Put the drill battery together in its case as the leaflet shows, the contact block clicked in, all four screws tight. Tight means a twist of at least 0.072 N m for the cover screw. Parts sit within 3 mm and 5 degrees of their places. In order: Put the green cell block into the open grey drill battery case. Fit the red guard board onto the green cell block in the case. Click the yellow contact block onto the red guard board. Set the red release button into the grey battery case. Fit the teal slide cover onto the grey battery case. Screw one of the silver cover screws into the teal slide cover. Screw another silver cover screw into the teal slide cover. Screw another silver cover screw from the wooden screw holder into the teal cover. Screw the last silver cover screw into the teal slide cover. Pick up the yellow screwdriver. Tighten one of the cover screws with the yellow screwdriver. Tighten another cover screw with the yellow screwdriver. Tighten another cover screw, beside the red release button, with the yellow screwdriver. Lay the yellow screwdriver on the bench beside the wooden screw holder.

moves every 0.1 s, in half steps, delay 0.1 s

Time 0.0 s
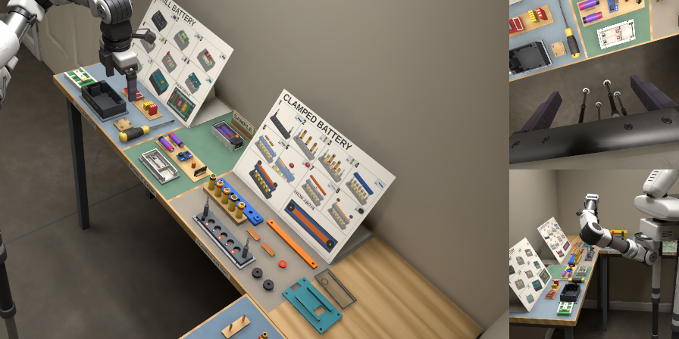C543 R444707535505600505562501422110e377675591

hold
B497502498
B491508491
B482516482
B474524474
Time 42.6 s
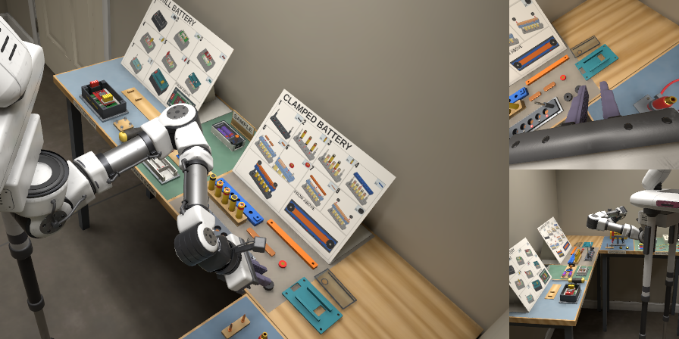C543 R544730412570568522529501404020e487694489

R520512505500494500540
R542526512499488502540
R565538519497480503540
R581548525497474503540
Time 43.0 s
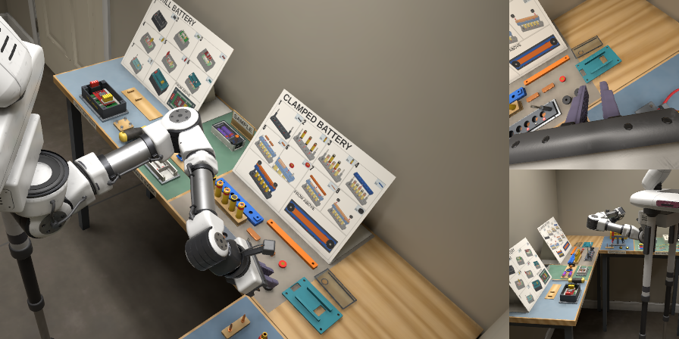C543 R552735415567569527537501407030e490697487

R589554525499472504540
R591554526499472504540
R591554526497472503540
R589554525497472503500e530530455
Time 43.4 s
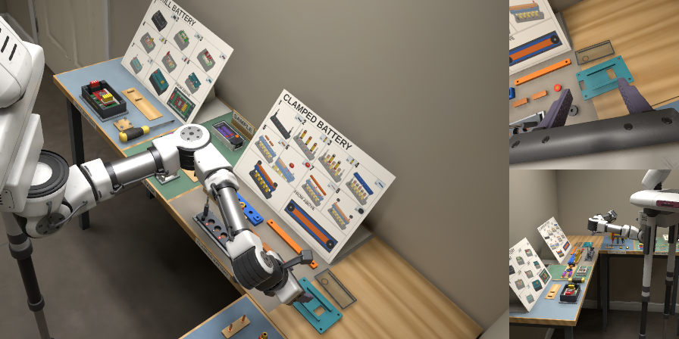C543 R574749421556572541558501419095e497704479

R574554523499478502500e526524456
R556552517498484500500
R534544512498492500500
R517536508
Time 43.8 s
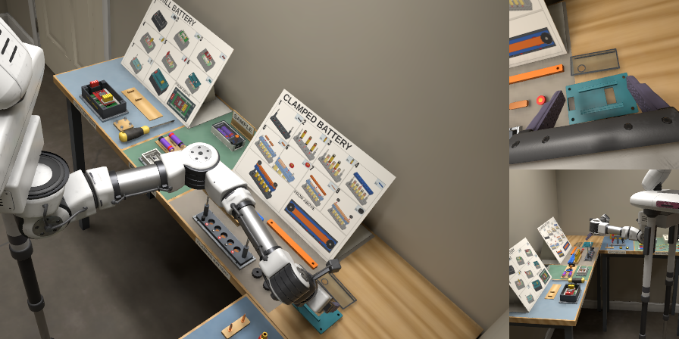C543 R584758424551573546566501425099e501710471

R505520503
hold
hold
hold
hold
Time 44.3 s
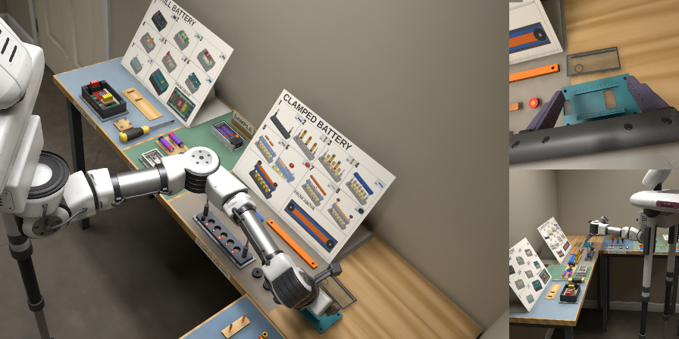C543 R585761425551573546566501425099e501711472

hold
hold
R498498500
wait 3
R505512503500498500500
R510522508
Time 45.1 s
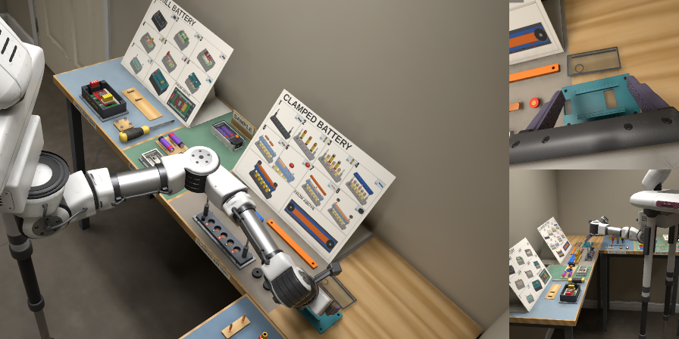C543 R584761425551573546566501425099e501712472

R511528510
R511526510
R508522508
R505518505
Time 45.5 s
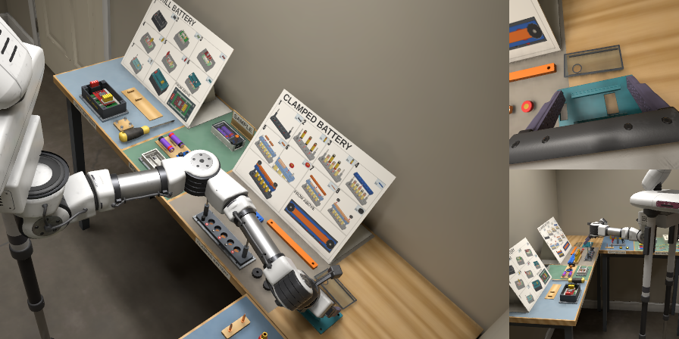C543 R587766427551573546567501425099e501715472

R502510501
R500504500
hold
R500500500500500500460
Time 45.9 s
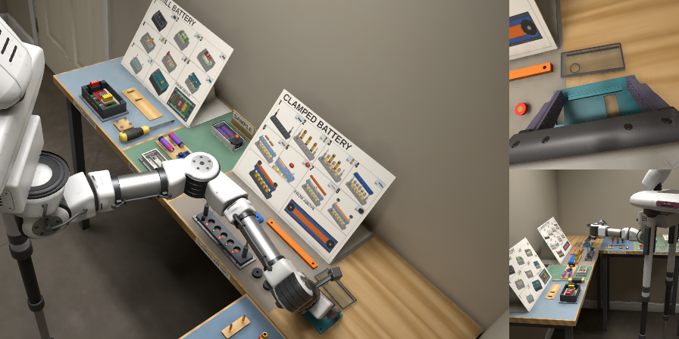C543 R587768427551573546566501425099e501716471

R500500500500500500460
R500500500500500500460
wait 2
R500500500500500500460
R500500500500500500490
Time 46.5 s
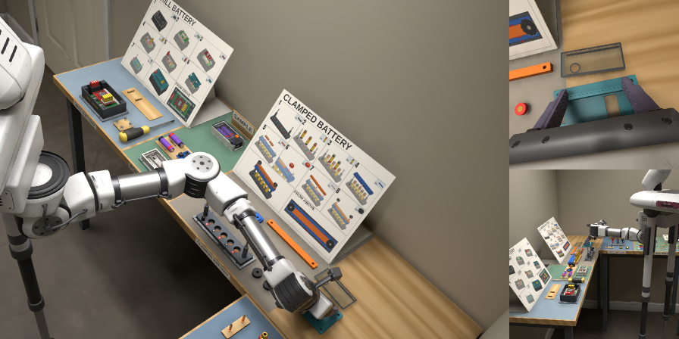C543 R587768427551573546566501425083e502716471

R500500500500500500490
R500500500500500500490
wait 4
R500478500
R500454500
R492432494e498458500
R482424486
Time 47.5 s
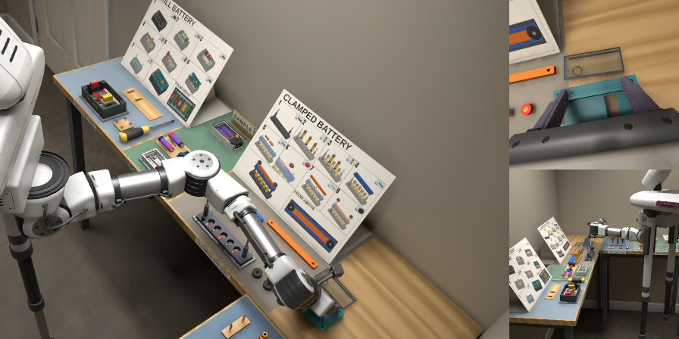C543 R587760427551573546566501425083e501711472

R468422471
R455428460500502500500
R444430456500512500500
R438432466500522500500
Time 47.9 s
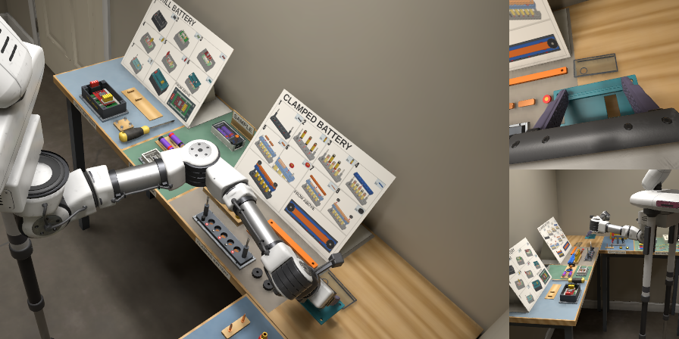C543 R577744419553573544563501423083e500703472

R432442492500526498500
R427454521500528498500e451474574
R429470547501528498500e434480591
R434482564501528498500
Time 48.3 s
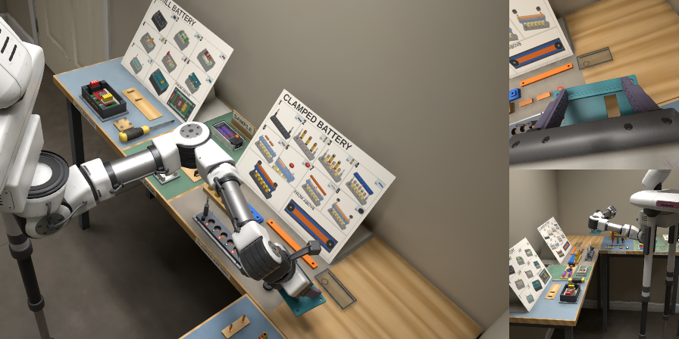C543 R564734420561572534549500413083e490697487

R436490572501528498500
R438492573501528498500
R443492570501528496500
R450492562503526495500
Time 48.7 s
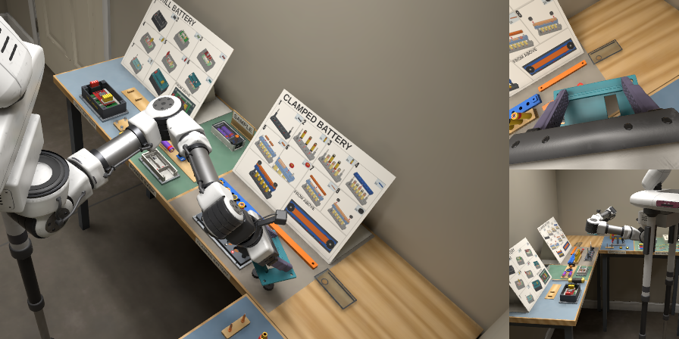C543 R549731437569570519526500404083e469700508

R462494545503526495500
R474496527503526495500
R487500514501516496500
hold
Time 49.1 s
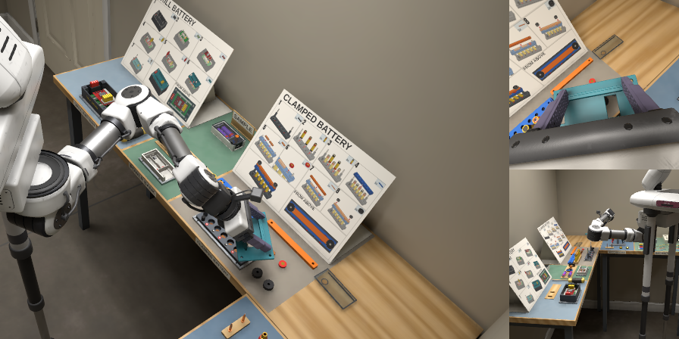C543 R543730444574567508510501400083e453706517

hold
hold
B499501501
B496503504
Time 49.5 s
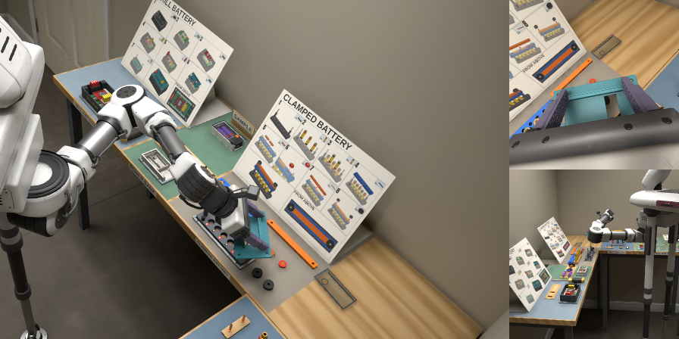C543 R543731444574567508510500400083e453706517

B491508511
B484513519
B477519527
B471524535
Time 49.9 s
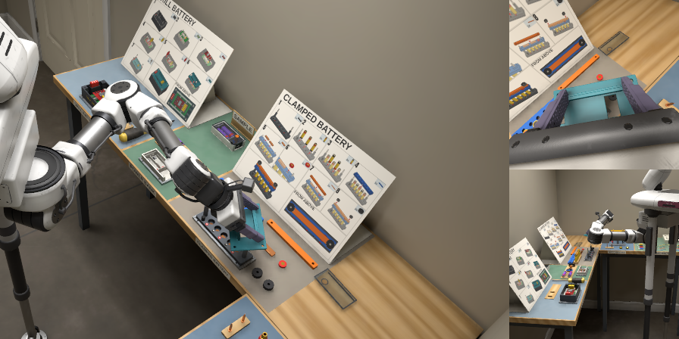C543 R535731458573567512515501401083e442706526

B465528541
B460532546
B457535551
B454537555
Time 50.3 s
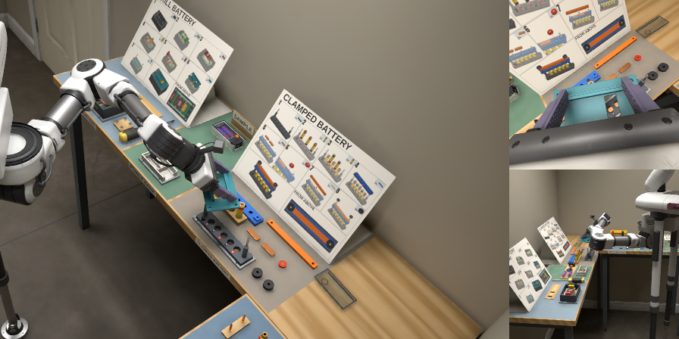C543 R515731489572567520527500404083e409706548

B451538557
B450539558
B450539559
B450538558
